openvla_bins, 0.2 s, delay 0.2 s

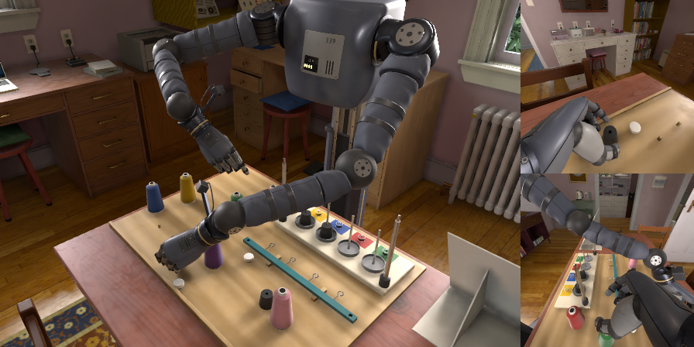R -52 -21 1073, 50 58 64, 43 48 -77, 27, tips 15 18 124, 15 76 125, 6 43 74, -10 40 66, -22 39 60. L -218 206 999, -29 46 84, 84 -29 46, 27, tips 15 -17 124, 15 -76 125, 6 -43 75, -10 -40 66, -22 -40 60. Base. Camera 746, -1 -85 -52

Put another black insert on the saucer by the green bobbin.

128 128 128 128 128 128 72 128 128 128 128 128 128 128 128 128 128 128 128 128 128 128 128 130 129 128 128 128 51 128 128 128 128 129 128 128 128 128 128 128 128 128 128 128 128 128 128
